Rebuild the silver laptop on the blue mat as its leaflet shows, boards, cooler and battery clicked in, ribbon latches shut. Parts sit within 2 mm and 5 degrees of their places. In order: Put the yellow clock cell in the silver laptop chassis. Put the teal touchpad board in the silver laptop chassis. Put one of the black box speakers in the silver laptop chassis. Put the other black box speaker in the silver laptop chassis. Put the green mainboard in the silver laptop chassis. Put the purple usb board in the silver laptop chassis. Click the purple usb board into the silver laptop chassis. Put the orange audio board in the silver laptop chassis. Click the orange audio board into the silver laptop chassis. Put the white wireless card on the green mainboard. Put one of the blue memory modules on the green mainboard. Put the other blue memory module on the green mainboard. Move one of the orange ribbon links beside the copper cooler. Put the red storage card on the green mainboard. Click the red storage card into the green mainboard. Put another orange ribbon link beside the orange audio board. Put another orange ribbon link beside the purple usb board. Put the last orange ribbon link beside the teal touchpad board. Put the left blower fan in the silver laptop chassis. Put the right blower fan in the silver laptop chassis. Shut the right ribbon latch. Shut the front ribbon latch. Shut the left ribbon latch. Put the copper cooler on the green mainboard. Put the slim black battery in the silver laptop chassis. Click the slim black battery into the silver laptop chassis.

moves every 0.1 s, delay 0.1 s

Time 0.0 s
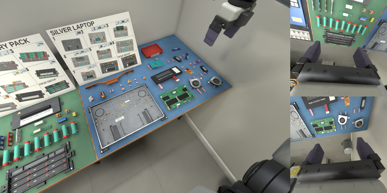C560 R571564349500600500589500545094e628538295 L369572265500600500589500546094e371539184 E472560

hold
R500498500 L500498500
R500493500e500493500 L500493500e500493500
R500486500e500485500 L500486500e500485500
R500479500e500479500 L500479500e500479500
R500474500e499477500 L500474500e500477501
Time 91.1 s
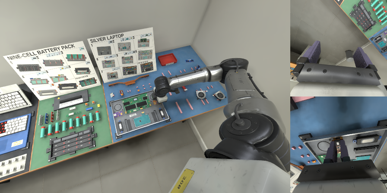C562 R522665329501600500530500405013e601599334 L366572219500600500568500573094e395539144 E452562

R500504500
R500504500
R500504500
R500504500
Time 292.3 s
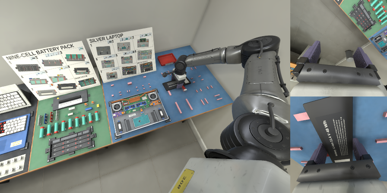C562 R559670367504599488469513594073e610574335 L366571219500600500568500573094e395539144 E452562

R493471495501491500500
R488471487501482500500
R480479478501471501500
R475489472501464501500
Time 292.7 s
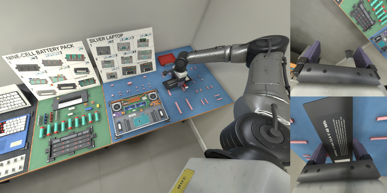C562 R556660364506599490457512590073e614572333 L366571219500600500568500573094e395539144 E452562

R472495469501461501500
R472495469501461501500
R472495469501461502500e486499509
R473496470500461502500
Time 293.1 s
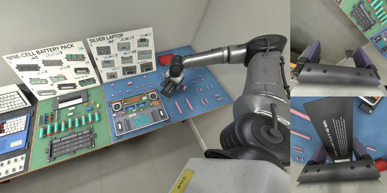C562 R545656353508600495417510555073e611573335 L366571219500600500568500573094e395539144 E452562

R472496470500460502500
R472498469500460502500
R472498469500461502500
R472499469499461502500e473502512
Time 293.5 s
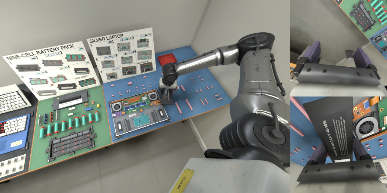C562 R534655340507600500400507501073e604574339 L366572219500600500568500573094e395539144 E452562

R472499469499461501500
R472499470499461502500
R472501468499461502500
R472502468499461501500
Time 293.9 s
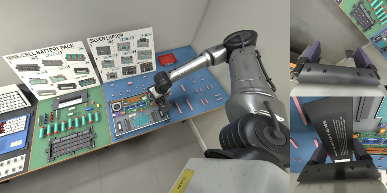C562 R522655327504600502415505447073e592575344 L366571219500600500568500573094e395539144 E452562

R472502469499461501500e457503509
R472502469498460501500
R472503469498461501500
R473504469498461501500
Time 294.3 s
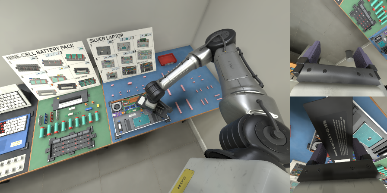C562 R510656315501600502457502410073e576576348 L366571219500600500568500573094e395539144 E452562

R474503470498464500500
R477503473499467500500
R481505478499473500500
R485508483499478500500
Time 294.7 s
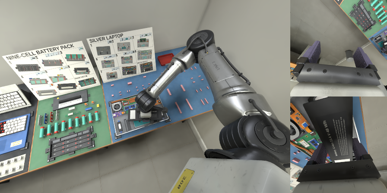C562 R500658302500600500508500400073e558578349 L366571219500600500568500573094e395539144 E452562

R491511490499487500500
R496512496
R500508499500499500500
hold
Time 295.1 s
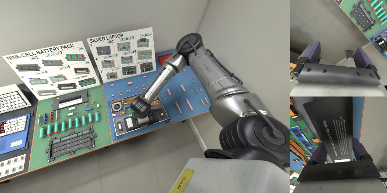C562 R495662298501600499529499404073e549581348 L366571219500600500568500573094e395539144 E452562

hold
hold
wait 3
R500500500
R500502501500500501500
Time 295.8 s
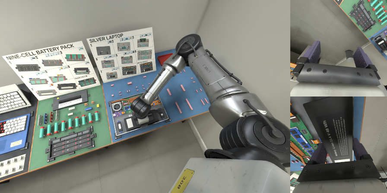C562 R495663297501600499529499404073e549581348 L366571219500600500568500573094e395539144 E452562

R500505501
R500507500
R500506500
R500504500
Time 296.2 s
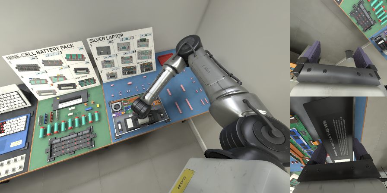C562 R495665298500600499529500404073e549582348 L366571219500600500568500573094e395539144 E452562

R500503500
R500503500
R499503500
R499503500
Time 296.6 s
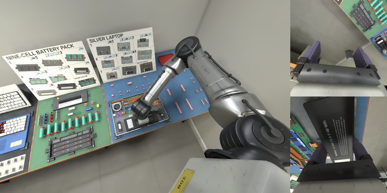C562 R495667298500600499529500404073e549584347 L366571219500600500568500573094e395539144 E452562

hold
hold
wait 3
R500498500
R500496500
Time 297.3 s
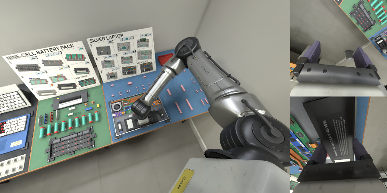C562 R495667298500600499529499404073e548584347 L366571219500600500568500573094e395539144 E452562

R500496501502499500500
R500497501503499500500
R500498501
hold
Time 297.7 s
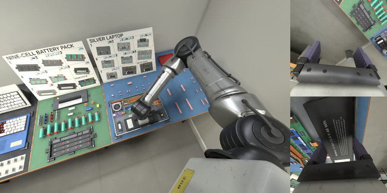C562 R495666298500600502530502405073e548583347 L366571219500600500568500573094e395539144 E452562

hold
R500499500
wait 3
R500500499
R500501499499501501500
R500502499
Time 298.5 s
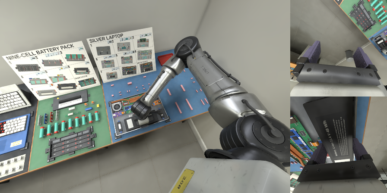C562 R495666298500600502530502405073e548583347 L366571219500600500568500573094e395539144 E452562

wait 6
R500500500500500500510
R500500500500500500504
hold
hold
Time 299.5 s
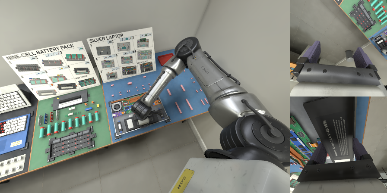C562 R495667298499600501529501404073e549584347 L366571219500600500568500573094e395539144 E452562

hold
hold
hold
R500495500
R500491500e498491501
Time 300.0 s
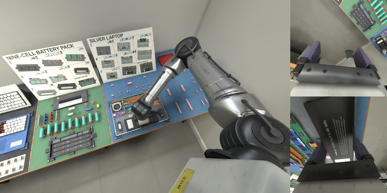C562 R495667298499600501529501404077e549584347 L366571219500600500568500573094e395539144 E452562

Re498492501
R499498500500500500468
R498501499499500499500
R497501499
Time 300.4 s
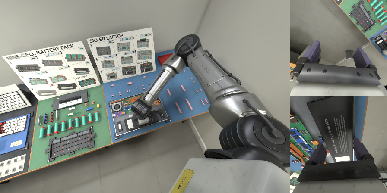C562 R495665298499600501529501404077e548582348 L366571219500600500568500573094e395539144 E452562

R497501500
hold
hold
hold
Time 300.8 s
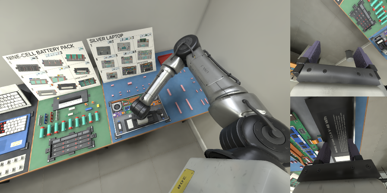C562 R494665297500600500529500404046e547582347 L366571219500600500568500573094e395539144 E452562

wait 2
R500502500
R500505500
R500505500
R500504499
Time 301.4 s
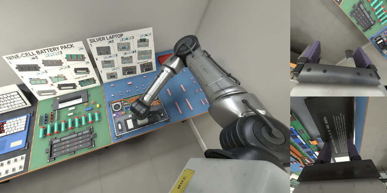C562 R494666297500600500529500404045e547582347 L366571219500600500568500573094e395539144 E452562

R500502500
hold
hold
R500504500
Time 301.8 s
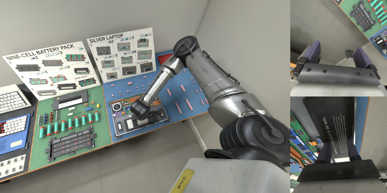C562 R494667297500600500529500404046e547583347 L366571219500600500568500573094e395539144 E452562

R500506500
R500509500
R500511500
R501512500
R501513500
R501513500500500500500
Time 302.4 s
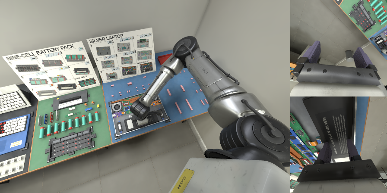C562 R494667297500600500529500404045e546583347 L366572219500600500568500573094e395539144 E452562

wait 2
R501501500
R500488501500501500500
R498471507500509500500
R495459516500520500500
